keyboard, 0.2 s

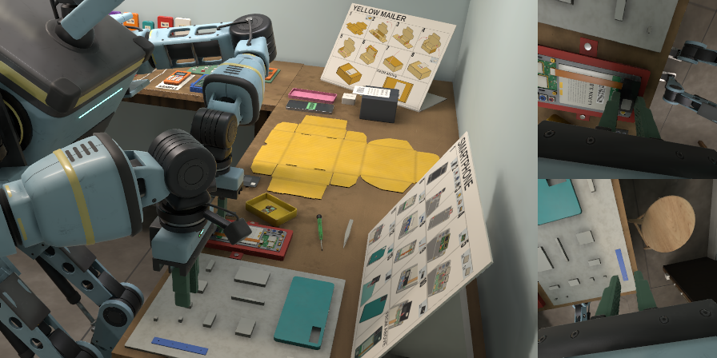R -96 537 640, 1 100 0, -24 0 -97, 22. L -88 640 989, -2 100 -1, -97 -1 24, 23. Base. Camera 676, 2 48 88, 100 -4 0

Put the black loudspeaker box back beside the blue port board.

L> f1 x23
